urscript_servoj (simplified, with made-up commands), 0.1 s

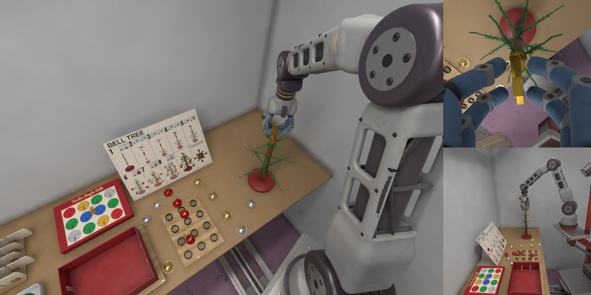R joints 41 18 109 1 55 102, 586 -315 367, -2 3 -100, -80 -60 0, 21, tips 19 -18 146, 18 19 147, -18 18 147, -18 -18 146. Torso joints 521. Base. Camera 360 223 939, 43 -46 -78, -73 -68 0
servoj([0.7124, 0.3125, 1.9050, 0.0125, 0.9531, 1.7831])
rq_move(213)
set_thumb([0.019, -0.018, 0.146])
set_index([0.018, 0.019, 0.147])
set_middle([-0.018, 0.018, 0.147])
set_ring([-0.018, -0.018, 0.146])
set_torso([0.521])
set_base([0.000, 0.000, 0.0000])

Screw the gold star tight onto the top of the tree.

servoj([0.7178, 0.3410, 1.8551, 0.0215, 1.0305, 1.7250])
rq_move(229)
set_thumb([0.019, -0.014, 0.146])
set_index([0.018, 0.014, 0.147])
set_middle([-0.018, 0.013, 0.147])
set_ring([-0.018, -0.014, 0.146])
